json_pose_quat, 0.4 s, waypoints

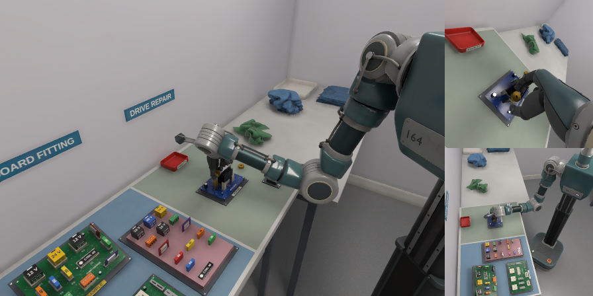R 373 -447 101, -1 0 -100, -50 -87 1, 38, tips 15 20 124, 23 73 125, 6 73 126, -10 40 66, -21 39 59. Base. Camera 542 304 681, -21 -82 -53, -97 24 1
{"arm": {"position": [0.373, -0.447, 0.101], "rotation": [0.003, 0.966, -0.260, -0.004], "gripper": 0.038, "thumb": [0.015, 0.020, 0.124], "index": [0.023, 0.073, 0.125], "middle": [0.006, 0.073, 0.126], "ring": [-0.010, 0.040, 0.066], "little": [-0.021, 0.039, 0.059]}, "base": [0.000, 0.000, 0.000]}

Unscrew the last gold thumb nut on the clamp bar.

{"arm": {"position": [0.372, -0.447, 0.097], "rotation": [0.003, 0.966, -0.259, -0.003], "gripper": 0.037, "thumb": [0.015, 0.022, 0.124], "index": [0.023, 0.072, 0.125], "middle": [0.006, 0.072, 0.125], "little": [-0.021, 0.039, 0.060]}, "base": [0.000, 0.000, -0.001]}
